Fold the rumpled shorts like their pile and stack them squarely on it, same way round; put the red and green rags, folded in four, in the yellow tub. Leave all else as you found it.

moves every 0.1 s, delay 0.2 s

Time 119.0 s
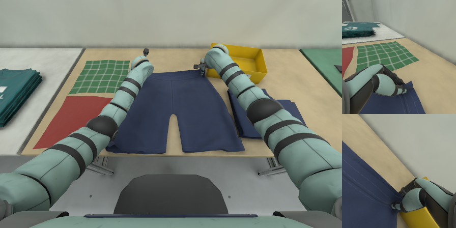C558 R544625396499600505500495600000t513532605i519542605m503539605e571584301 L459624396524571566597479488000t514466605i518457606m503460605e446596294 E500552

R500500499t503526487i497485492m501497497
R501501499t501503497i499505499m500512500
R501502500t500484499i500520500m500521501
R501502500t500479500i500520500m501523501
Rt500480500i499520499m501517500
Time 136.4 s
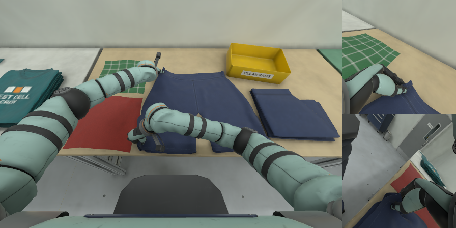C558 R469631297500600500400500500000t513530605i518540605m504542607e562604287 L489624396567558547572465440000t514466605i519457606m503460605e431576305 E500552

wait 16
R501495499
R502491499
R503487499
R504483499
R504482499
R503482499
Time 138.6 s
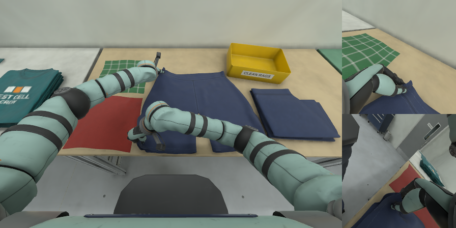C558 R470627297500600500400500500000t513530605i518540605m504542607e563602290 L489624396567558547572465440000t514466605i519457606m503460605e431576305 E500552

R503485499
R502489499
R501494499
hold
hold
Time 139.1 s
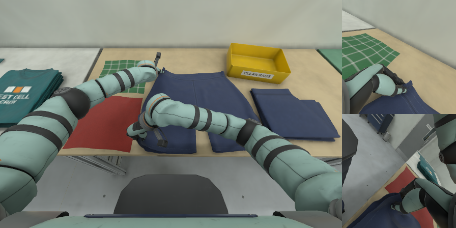C558 R472619297500600500400500500000t513530605i518540605m504542606e563598293 L489624396567558547572465440000t514466605i519457606m503460605e431576305 E500552

hold
R502493499 L500496498500500501500
R503487499 L501494498501499501500
R506481499e503493505 L503492499501499502500
R509477500 L503490499501499503500
R511474499 L505488498502498503500e505501501
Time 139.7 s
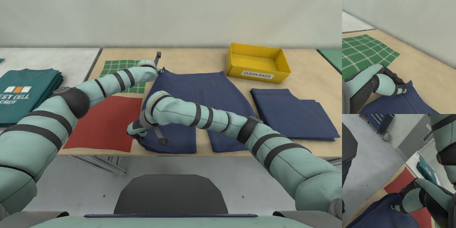C558 R473616297500600500400500500000t513530605i518540605m504542606e564596294 L489622396566558548573467440000t514466605i519457606m503460605e431576305 E500552

R513471499 L506487498502498503500e507504500
R515472500 L507487499502499503500e509502500
R515473500 L507486498502498504500e510500501
R517475499 L507486498502497504500e511501501
R518476499 L509487498502497504500e513501501
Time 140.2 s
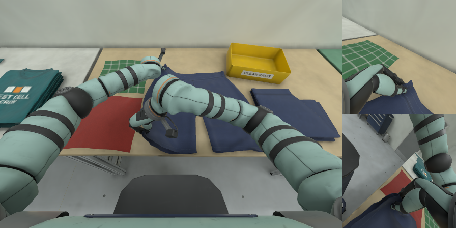C558 R479602297500600500400500500000t513530605i518540605m504542606e569587300 L492617396561561551576473441000t514466605i519457606m503460605e434576305 E500552

R520476500 L510487499501497505500e517502501
R522478500 L511486499501497505500e520503500
R524479499 L512486498502496505500e522503499
R525480499 L513485498502496505500e524501499
R524483499 L512487498501496505500
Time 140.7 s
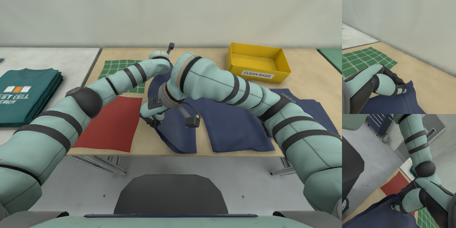C558 R491589297500600500400500500000t513530605i518540605m504542606e580577302 L497610396552564556582482446000t514466605i519457606m503460605e442577305 E500552

R521485499 L512488498501496504500
R517489500 L509491498502497503500
R512492499 L505493499
R505495499 L502495499500499501500
hold
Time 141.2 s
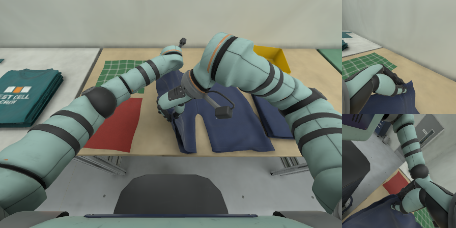C558 R502582298500600500400500500000t513530605i518540605m504542606e590571301 L502605396543567561586489451000t514466605i519457606m503460605e451576305 E500552

L499498498
hold
hold
B500498500
B500490500
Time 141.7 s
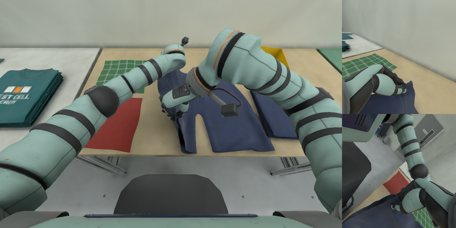C558 R503581298500600500400500500000t513530605i518540605m504542606e590571301 L503604396542567561587490451000t514466605i519457606m503460605e452575305 E500552

B500477500
B500464500
B500454500
B500446500
B500441500
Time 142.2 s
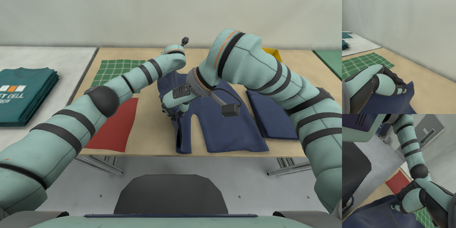C558 R504581298501600500400501500000t513530605i518540605m504542606e596571300 L504604396543567561587489451000t514466605i519457606m503460605e458575305 E500552

B500440500
B500443499
B500448499
B500456500
B500466500
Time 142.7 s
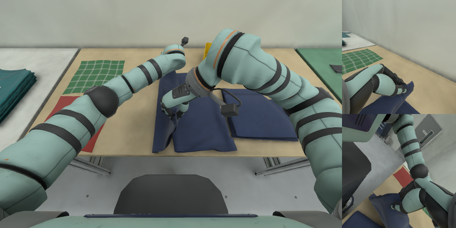C558 R503581298500600500400500500000t513530605i518540605m504542606e592571301 L503604396542567561587490451000t514466605i519457606m503460605e453575305 E500552

B500479500
hold
hold
hold
hold
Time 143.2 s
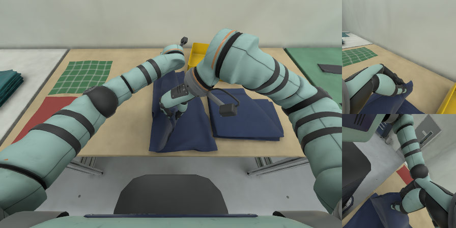C558 R502581298500600500400500500000t513530605i518540605m504542606e587571301 L501604396542567561587490451000t514466605i519457606m503460605e449575305 E500552

hold
hold
hold
hold
hold
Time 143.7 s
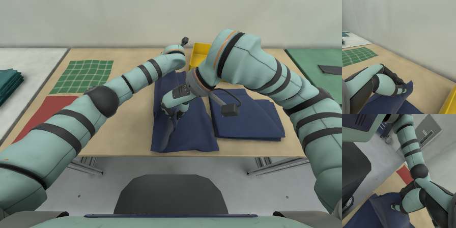C558 R503581298500600500400500500000t513530605i518540605m504542606e590571301 L503604396542567561587490451000t514466605i519457606m503460605e451575305 E500552

hold
hold
hold
L499498498
R498499499 L497498498 B500498500
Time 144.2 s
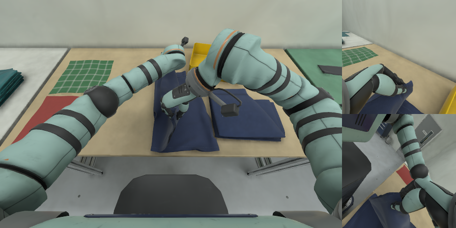C558 R503581298500600500400500500000t513530605i518540605m504542606e590571301 L503604396542567561587489451000t514466605i519457606m503460605e452575305 E500552

R496499499 L496498499 B500497500
R496498499 L496498499 B500496500
R495498498 L495498498 B500495500
R493499498 L494498498 B500494500
R492499499 L492498499 B500492500
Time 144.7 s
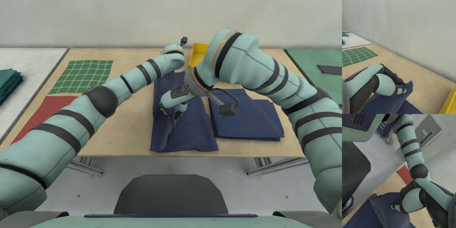C558 R502581298500600500400500500000t513530605i518540605m504542606e589571301 L501604396542567561587489451000t514466605i519457606m503460605e450576305 E500552

R491498499 L490498499 B500491500
R491498499 L491498498 B500491500
R489499499 L489498498 B500490500
R488499498 L487498499 B500488500
R488498498 L487499499 B500487500
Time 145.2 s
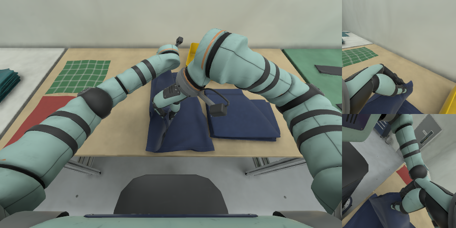C558 R497581298500600500400500500000t513530605i518540605m504542606e584570304 L497604396542567561587489451000t514466605i519457606m503460605e445577305 E500552

R487498498 L488498498 B500487500
R486498499 L486498498 B500486500
R485498499e485503503 L485498499 B500485500
R485499499e484504502 L485498499 B500485500
R485499498 L484499499 B500485500
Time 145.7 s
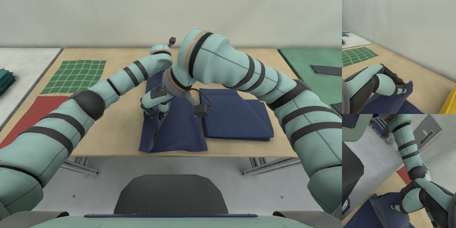C558 R489581298501600500400501500000t513530605i518540605m504542606e577570306 L489604396542567561587489451000t514466605i519457606m503460605e439579304 E500552

R484498498 L484498498e487498500 B500484500
R484498498 L484498498 B500483500
R484499499 L484498499 B500483500
R484499499 L484498499 B501484500
R484498498 L484498498 B501484500
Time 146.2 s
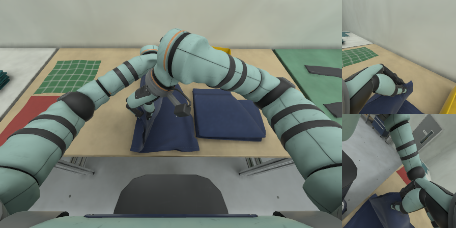C558 R481581297501600500400501500000t513530605i518540605m504542607e568569308 L480604396542567561587489451000t514466605i519457606m503460605e432579303 E500552

R484498499 L483499499 B500484500
R484498498 L483498499 B500484500
R485498498e484503499 L485498498 B500484500
R485499499 L485498498 B500484500
R486499498 L486498499 B500485500
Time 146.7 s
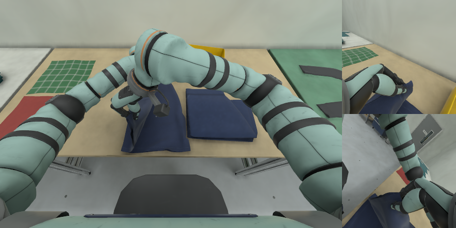C558 R471581297501600500400501500000t513530605i518540605m504542607e560568308 L471604396542567561587489451000t514466605i519457606m503460605e424580301 E500552

R486498498 L486499499e490497499 B500485500
R486498499 L487499499 B500486500
R488498499 L487497499 B500487500
R489498499 L488497498 B500488500
R489499498 L489498498 B500489500
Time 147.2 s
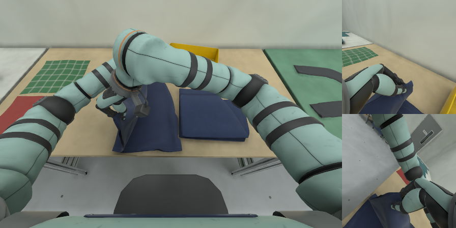C558 R463581297501600500400501500000t513530605i518540605m504542607e552567308 L463604395542567561587489451000t514466605i519457606m503460605e418579300 E500552

R490499498 L490498499 B500490500
R491498499 L491498499 B500490500
R493498499 L493499499 B500491500
R495499499 L494498499 B500493500
R495498498 L494498499 B500494500
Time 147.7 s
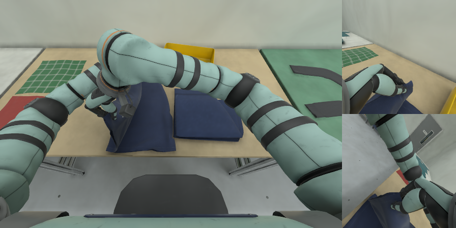C558 R457581297501600500400501500000t513530605i518540605m504542607e547566307 L457604395543567561587489451000t514466605i519457606m503460605e414579298 E500552

R495498498 L495498498 B500495500
R497498499 L497498498 B500496500
R499498499 L499498499
R500499499 L500498499
hold
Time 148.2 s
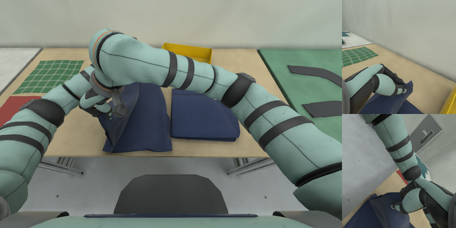C558 R455581297500600500400500500000t513530605i518540605m504542607e544566307 L454604395542567561587489451000t514466605i519457606m503460605e412579297 E500552

L500498499
R501498498
hold
hold
hold
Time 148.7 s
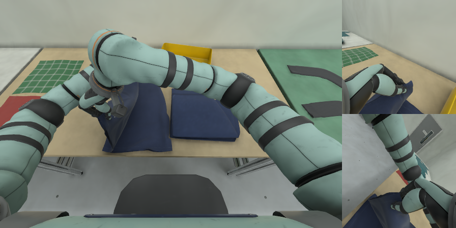C558 R455581297500600500400500500000t513530605i518540605m504542607e544566307 L454604395542567561587489451000t514466605i519457606m503460605e412579297 E500552

hold
hold
R505500499500500501500 L502498499
R510501498500500502500e514501502 L503499499500499501500
R515503498500500503500e521500504 L505500499500498502500
R520506498500500504500e525508502 L506500498500498502500
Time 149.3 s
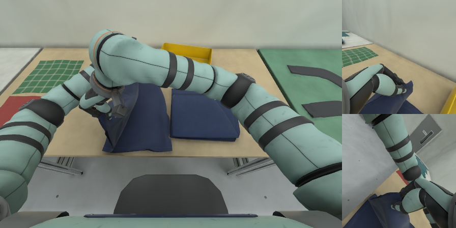C558 R456582297499600500400499500000t513530605i518540605m504542607e547566307 L455604396542567561587490452000t514466605i519457606m503460605e413579298 E500552

R523508498500500505500 L507501499500497502500
R523509498500499505500 L508502499501497502500
R523511498500499505500 L507503499501497503500
R522512498500500505500 L507504499500497503500
R522513498500500505500 L507504499500497502500
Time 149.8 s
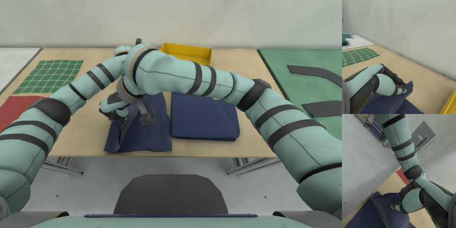C558 R466586297490600500400490499000t513530605i518540605m504542607e562575306 L457606396537568563589493456000t514466605i519457606m503460605e417581299 E500552

R521514498500500505500 L507504499500497502500e515506502
R521515498500500505500 L508504499500497503500e517507501
R521516498500499506500 L508505499500497503500e518507501
R520519497499499506500 L508506500500496503500e518506502
R519520497499500506500 L508506500500496503500e518505502
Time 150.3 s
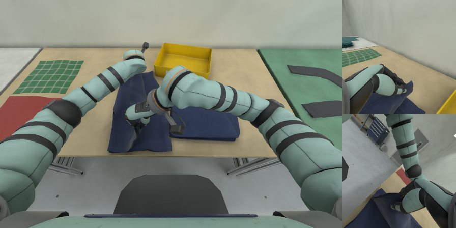C558 R478595296480598501402480499000t513530605i518540605m504542607e577589297 L461609396529570565592497461000t514466605i519457606m503460605e425584300 E500552

R519521498500500507500 L507506500500497503500e518505501
R518522498500500507500 L507507500500497502500e519504500
R515522498500500506500e518524466 L507508499500496503500e519503501
R513522497500500506500e515521467 L507508499500496503500e519503501
R512522498500500506500 L506508500500497503500e518502501
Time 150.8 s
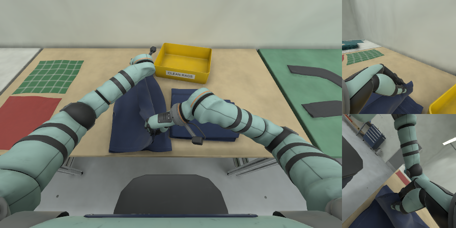C558 R487607296467594500406467499000t513530605i518540605m504542607e589603280 L464614397522572566594502467000t514466605i519457606m503460605e434587300 E500552

R510521498500500506500 L505509500500497503500e518501501
R508521498500500505500 L504510500499497502500
R508521498500500505500 L504510500499497502500
R506519498500500505500 L504510500499497503500
R505516498500500504500 L503509499500497502500
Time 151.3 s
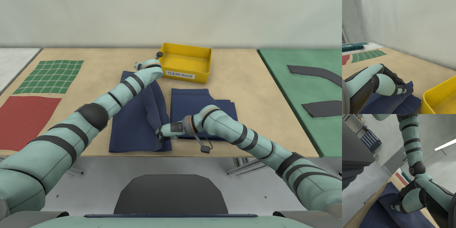C558 R493620295456590500410456499000t513530605i518540605m504542607e596610265 L467620397514573567596506473000t514466605i519457606m503460605e443588300 E500552

R503513499500501503500 L501506499500498501500
R501508499500500502500 L500504499499499501500
R500503499500500501500
hold
R499499498
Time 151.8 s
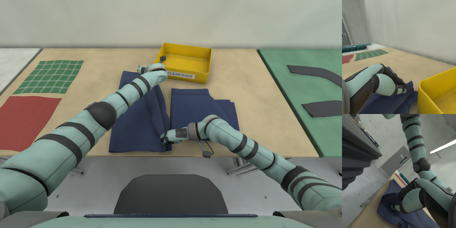C558 R495627295450587500413450499000t513530605i518540605m504542607e597613259 L468625398509575566597509477000t514466605i519457606m503460605e448587301 E500552

hold
L500498499
hold
hold
hold
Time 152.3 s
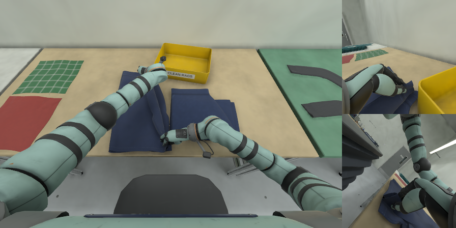C558 R495628295450587500413450500000t513530605i518540605m504542607e597613258 L468625398509575566597509477000t514466605i519457606m503460605e448587301 E500552

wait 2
R501499499 L499499499
R502499499t504529486i497484491m501491494 L499501499t502472485i497519490m501506495
Rt501512495i500502500m500502497 Lt500491495i499501499m500494499
Rt500496499i500512501m498512499 Lt499509499i499490500m500485500
Rt499492500i500516501m497512500 Lt499513499i499486500
Rt500490500i499514499m498512500 Lt499515500i499488498m501488500
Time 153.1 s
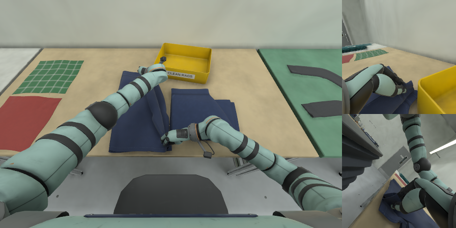C558 R495628295450587500413450499000t513531605i519543606m506545605e597613258 L468626398509575566597509477000t514465605i518454606m503456605e448587301 E500552

Rt500494500i499506499m499505499 Lt500508500i500494499m501495500
Rt500498500m500501500 Lt500502500i500499500
Ri500499500
hold
Li500501500
hold
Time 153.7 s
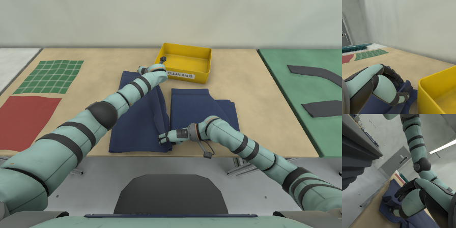C558 R496628295450587500413450500021t513523604i518556605m503556605e597613258 L468626398509575566597509477022t513478604i517443605m504443605e448586301 E500552

hold
hold
hold
L498498499
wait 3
R501498499 L499496498
R502497499 L500493498
R503495499 L501490498
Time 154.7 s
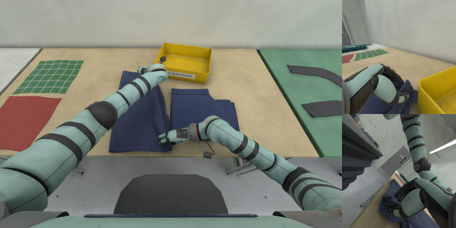C558 R496627295450587500413450500021t513523604i518556605m503556605e598613258 L468625398509575566597509477022t513478604i517443605m504443605e448587301 E500552

R505494499 L501488498
R507493500 L501486497
R507492499 L501485497
R508491499 L500485496
R509490499 L500485495
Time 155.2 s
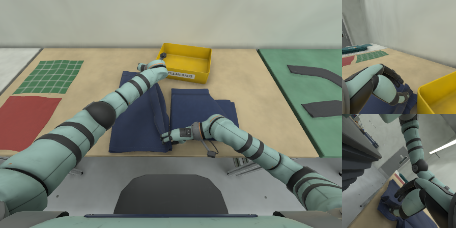C558 R499625295450587500413450500021t513523604i518556605m503556605e601610258 L469619397509575566597509476022t513478604i517443605m504443605e446587301 E500552

R509489499500501500500 L499485495500501500500
R509489500500504499500 L498485494499502500500
R510488501499508498500 L494485491498503499500
R512486502499510497500 L489484487497504499500e479505497
R513484504499511496500 L485484483496505499500e474507494
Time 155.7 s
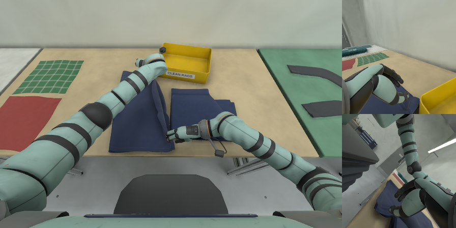C558 R505619295452587503413452506021t513523604i518556605m503556605e606607257 L468612394511576564596508474022t513478604i517443605m504443605e441588300 E500552

R512483506499512496500 L481485480496505498500e474509491
R513483507500512496500 L477486478496505498500
R514483508500512496500e506495500 L476486476496505499500
R513483509499512497500e505495502 L475487476496505499500
R513483510499512497500e504494504 L474487477496505499500
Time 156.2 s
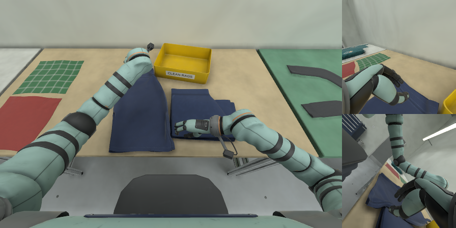C558 R513611300460591511413458526021t513523604i518556605m503556605e611603256 L458604383519580557593504464022t513478604i517443605m504443605e427594294 E500552

R512485510499513496500 L475489478497508501500
R511486510498514496500 L475491478498511503500
R511486511498515496500e496499508 L474491479500514504500
R510487512498515496500e467530499 L474491479501516506500
R509487514497516496500e425560491 L473492479501517507500
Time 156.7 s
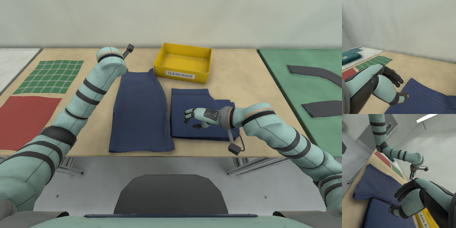C558 R520603306470594517420465549021t513523604i518556605m503556605e612600259 L444599371526582550585505447022t513478604i517443605m504443605e409597284 E500552

R511488515496517496500e416552495 L471493478501517506500
R511489515497517496500e450519510 L470493478501517506500
R510489516497517495500e485497522 L470493479501517506500
R510490517497515496500e497490525 L473493480501516506500
R509491515498513496500 L476494482501514506500
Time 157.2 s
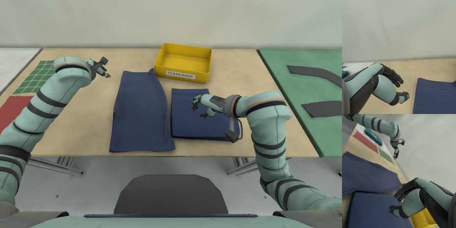C558 R527597315482597518438474574021t513523604i518556605m503556605e586617261 L429595359531585543562516424022t513478604i517443605m504443605e386589268 E500552

R507493511499510497500 L482496486500511504500
R504495507499507498500 L487497490500507502500
R502497503499504499500 L493498494500503501500
L499498498500501501500
hold
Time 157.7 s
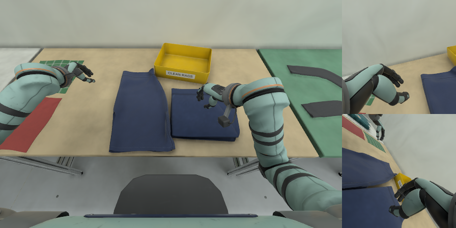C558 R530594321489598518450479584021t513523604i518556605m503556605e586613269 L419594353532587538547521414022t513478604i517443605m504443605e376582256 E500552

L501498499
hold
hold
R501499499
R502499499 L501499499
R502499498
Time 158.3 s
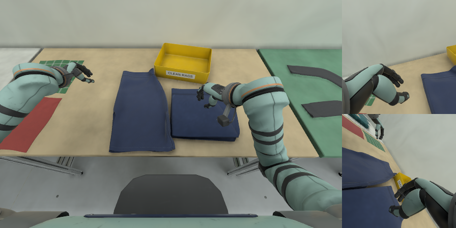C558 R530594321489598518450479584021t513523604i518556605m503556605e586613269 L419594353532587538546521414022t513478604i517443605m504443605e376582256 E500552

hold
L501498499
hold
B496500500
B483500500
B468500500
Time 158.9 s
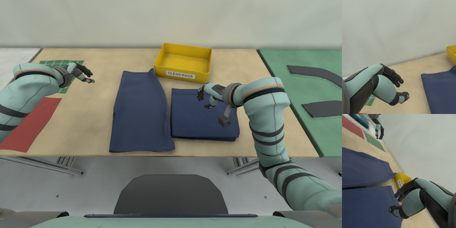C558 R530594321489598518450479584021t513523604i518556605m503556605e586613268 L419594353531587538547521414022t513478604i517443605m504443605e376582255 E500552

B457500500
B454500500
B460500500
B472499501
hold
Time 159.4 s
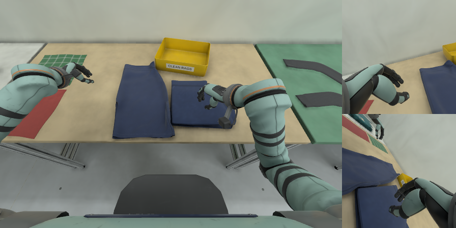C557 R530594321489598519450479584021t513523604i518556605m503556605e586613269 L419593353531586539546522414022t513478604i517443605m504443605e376582256 E500552

hold
hold
R500499500
hold
hold
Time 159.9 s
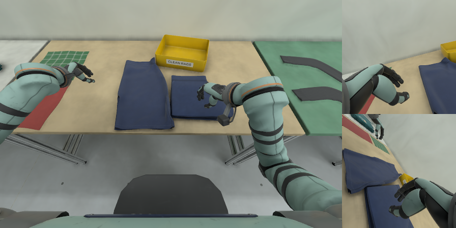C558 R530595321489598517450480584021t513523604i518556605m503556605e586613267 L419595353531587538547521414022t513478604i517443605m504443605e376582254 E500552

hold
hold
hold
hold
R497498501500501500500t500496500i500504500m500504500 L503498499500502501500t500504500i500496500m500496500
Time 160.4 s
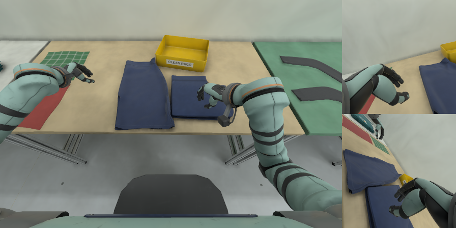C558 R530594321489598518450479584021t513523604i518556605m503556605e586613269 L419594353531587538547521414022t513478604i517443605m504443605e376582256 E500552

R492498505499502500500t500491500i500509500m500509500 L506498500499503503500t500510500i500490500m500491500
R487499511499503499500t500486500i500514500m500514500 L508499502498505504500t500514500i500486500m500486500
R484500516499505499500t500483500i500516500m500517500 L510501504497507505500t500517500i500483500m500483500
R481501519498506500500t500482500i500517500m500518500 L512501505496509507500t500518500i500483500m500482500
R480502520498506500500t500484500i500515500m500516499 L513502504496510507500t500515500i500487500m500485500
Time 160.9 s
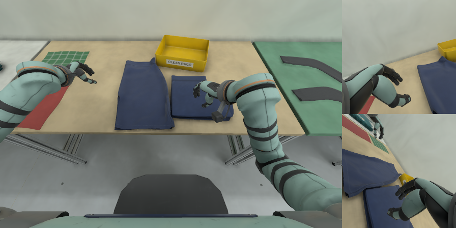C558 R526595325491598517454481587043t512512605i518567605m503567606e580612275 L422595354530589534540521411045t513489604i518432606m504432605e377581260 E500552

R480502519498506499500i500509500 L513504503497510507500i500492500
R480503517498506499500i500504500 L513505503497509507500
R480504517499507500500m500501500 L512505504496509507500m500499500
R481505517499507500500t500499500 L512506504496510507500
R482506517498506499500e488490512 L512507504496510508500
